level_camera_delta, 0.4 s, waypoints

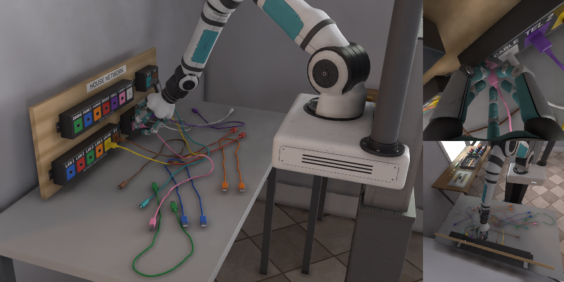R -221 642 1529, -61 76 21, 72 65 -26, 32, tips 0 -24 147, 23 -8 147, 14 20 147, -14 19 147, -23 -7 147. Base. Camera 707, 1 41 91, 100 -3 0

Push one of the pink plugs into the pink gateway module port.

R504503499510500527499t500501500i500500500m500500500r500500500l501500500 B500500500
